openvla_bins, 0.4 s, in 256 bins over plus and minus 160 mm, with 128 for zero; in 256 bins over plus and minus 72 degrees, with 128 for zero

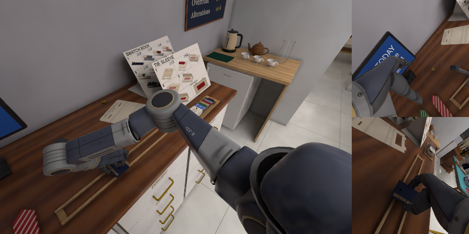R -240 191 603, 0 73 69, 61 -54 58, 52, tips 15 14 124, 23 81 125, 6 81 125, -10 40 60, -21 39 54. L -477 20 313, 0 73 68, 52 59 -63, 96, tips 15 12 123, 21 -106 124, 4 -106 125, -13 -107 122, -28 -104 102. Base. Head -31 43. Camera 592, 0 -73 -68

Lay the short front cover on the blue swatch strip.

164 79 137 128 112 114 99 128 129 128 128 128 128 128 128 128 128 128 127 128 128 127 128 128 128 128 128 128 255 128 128 128 128 128 128 128 128 128 128 128 128 128 128 128 128 128 128 128 128
